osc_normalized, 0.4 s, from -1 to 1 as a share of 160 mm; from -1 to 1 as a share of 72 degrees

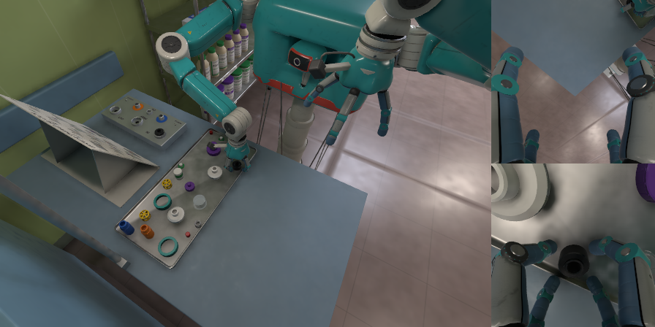R 390 -89 875, -1 1 -100, -98 19 1, 51, tips 0 -32 123, 32 0 123, 0 32 123, -32 0 123. L 433 177 1279, 0 1 -100, 0 -100 -1, 126, tips 0 73 123, 73 0 123, 0 -73 123, -73 0 123. Base. Camera 825 184 1578, -52 -28 -81, -52 85 3

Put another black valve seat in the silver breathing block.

[0.000, 0.000, 0.000, 0.000, 0.000, 0.000, 0.37, 0.000, 0.032, 0.000, -0.032, 0.000, 0.000, 0.000, -0.038, 0.000, 0.033, 0.000, 0.000, 0.000, 0.000, 0.000, 0.000, 0.000, 0.000, -1.00, 0.000, 0.000, 0.000, 0.000, 0.000, 0.000, 0.000, 0.000, 0.000, 0.000, 0.000, 0.000, 0.000, 0.000, 0.000]
